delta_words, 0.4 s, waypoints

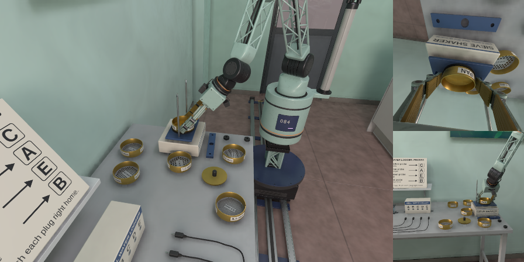R -48 574 940, -62 78 12, -19 0 -98, 109. Base. Camera 701, 0 55 83, 100 0 0

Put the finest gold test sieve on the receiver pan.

R right 9 up 8 near 3 tipaway 0 open 11 B500500500
